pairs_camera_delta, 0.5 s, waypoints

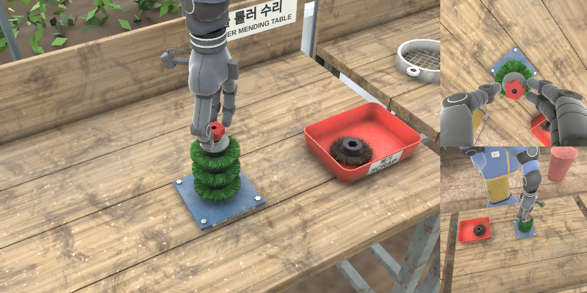R -13 -35 879, 3 74 67, 30 -65 70, 49, tips 0 -37 176, 15 35 178, -15 35 178. Base. Camera 746, -4 -74 -67

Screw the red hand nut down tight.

position x=+0 y=+0 z=+0 rotation rx=+0.1 ry=+2.6 rz=+2.1 grip=-39 thumb thumb_x=+0 thumb_y=+12 thumb_z=+0 index index_x=+0 index_y=-17 index_z=+0 middle middle_x=+0 middle_y=-14 middle_z=+0 | base forward=+0 left=+0 turn_left=+0.0
